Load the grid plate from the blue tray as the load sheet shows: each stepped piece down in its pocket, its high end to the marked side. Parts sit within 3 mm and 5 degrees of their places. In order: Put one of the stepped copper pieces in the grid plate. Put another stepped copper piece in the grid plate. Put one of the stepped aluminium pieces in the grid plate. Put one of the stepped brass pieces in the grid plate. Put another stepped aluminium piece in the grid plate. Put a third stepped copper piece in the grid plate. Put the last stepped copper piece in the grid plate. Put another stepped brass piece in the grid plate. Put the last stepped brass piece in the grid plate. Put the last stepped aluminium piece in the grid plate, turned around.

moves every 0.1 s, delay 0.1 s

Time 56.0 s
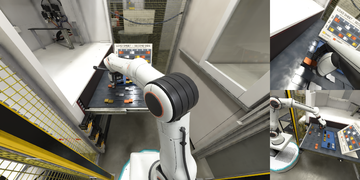C542 R454627406487599494498506600023t521544676i534589678m509589677r486561579l469560572e522541291 E500542

R501507498
hold
hold
hold
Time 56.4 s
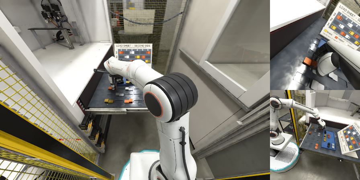C542 R454630406487599493498507600023t521544676i534589678m509589677r486561579l469560572e522541291 E500542

R500501500499501500500
R500504500499502500500
R501505500
R501503500
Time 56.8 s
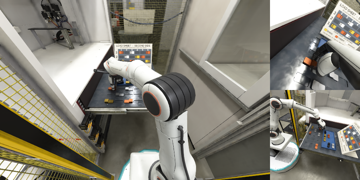C542 R453632406487599492500508600023t521544676i534589678m509589677r486561579l469560572e521542292 E500542

R503501501
R504500501
R503500499503500499500t503525492i498488496
R500500497506500497500
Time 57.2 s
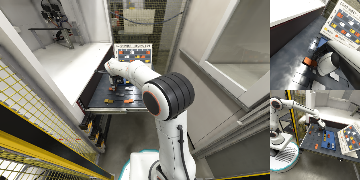C542 R454633407487599493500507600023t521544676i534588678m509589677r486561579l469560572e521542292 E500542

R498501496506500494500
R497501497503500493500
R498500498
hold
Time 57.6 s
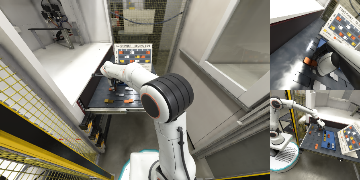C542 R453634406495600499500501600023t522544676i533588678m509589677r486561579l469560572e520542291 E500542

R501499499500500500500
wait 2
Rt502520494i499490497m499491497
Rt500507498i500497499m500497499
Rt500499500i500501500m500501500
Rt500499500i500501500m500501500
Rt500499500i500502500m500502500
R501498499t500498500i500502500m500502500
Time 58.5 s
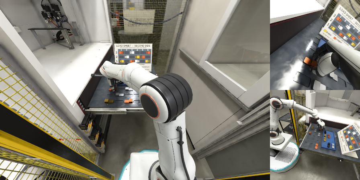C542 R453634406496600499500501600027t521541677i534590678m509590677r486561579l469560572e519542291 E500542

R501495499t500497500i500503500m500503500
R501490499
R501484500r500500504l501497503
R503479502i500501500m500501500r500498505l500498504
